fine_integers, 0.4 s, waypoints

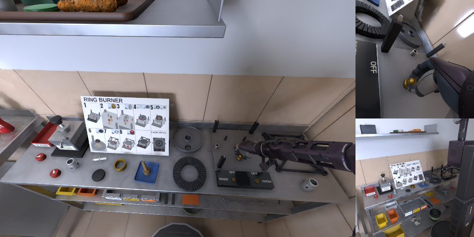R 468 -287 53, 0 0 -100, 73 69 0, 12, tips 11 26 104, 20 51 105, 5 50 104, -8 34 48, -18 34 43. Base. Camera 129 0 676, 67 4 -74, 5 -100 0
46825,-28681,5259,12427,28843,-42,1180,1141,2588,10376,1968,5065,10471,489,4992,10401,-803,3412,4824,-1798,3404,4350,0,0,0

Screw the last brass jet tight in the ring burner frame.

46923,-28515,5357,24155,20019,45,0,1511,4171,9877,1882,4503,10295,447,4318,10119,-809,3431,4809,-1773,3405,4325,-5,-12,-1
